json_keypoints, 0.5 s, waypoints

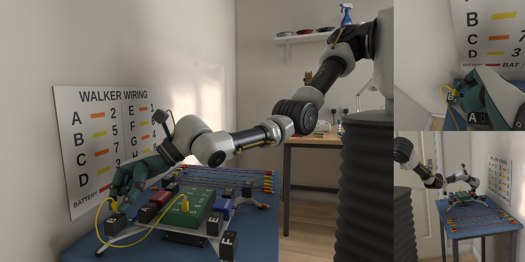R 748 -321 100, 63 28 -73, 40 -91 -1, 1, tips 14 35 124, 17 57 126, 7 45 62, -11 43 56, -22 42 51. Base. Camera 881 144 324, -59 -79 -16, -80 60 -4
{"arm": {"points": [672.5, -355.3, 187.3, 743.5, -311.7, 100.3, 752.1, -331.3, 100.2], "thumb": [13.9, 34.8, 123.7], "index": [17.1, 57.1, 125.5], "middle": [6.5, 45.3, 62.5], "ring": [-10.6, 42.8, 55.6], "little": [-22.1, 42.1, 51.0]}, "base": [0.0, 0.0, 0.000]}

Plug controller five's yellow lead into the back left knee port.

{"arm": {"points": [669.8, -356.1, 180.6, 742.9, -313.2, 95.0, 750.1, -331.9, 94.2], "thumb": [17.3, 48.8, 118.8], "index": [18.6, 42.2, 119.9], "middle": [6.5, 45.3, 62.4], "ring": [-10.8, 43.1, 55.2], "little": [-21.5, 41.3, 51.2]}}
